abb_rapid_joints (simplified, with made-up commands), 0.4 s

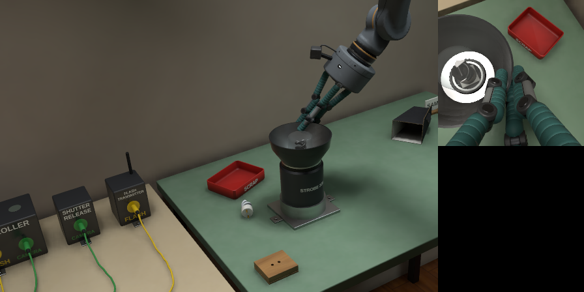R joints -38 38 38 124 84 40 -28, 586 255 991, 31 55 -77, 87 16 46, 9. Torso joints 847. Camera -377 886 1538, 82 -35 -45, -44 -89 -10
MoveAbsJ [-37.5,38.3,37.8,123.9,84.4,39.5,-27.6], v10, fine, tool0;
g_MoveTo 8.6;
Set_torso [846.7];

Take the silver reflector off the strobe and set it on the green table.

MoveAbsJ [-35.4,35.4,33.2,124.8,80.1,39.3,-20.4], v80, fine, tool0;
g_MoveTo 0.0;
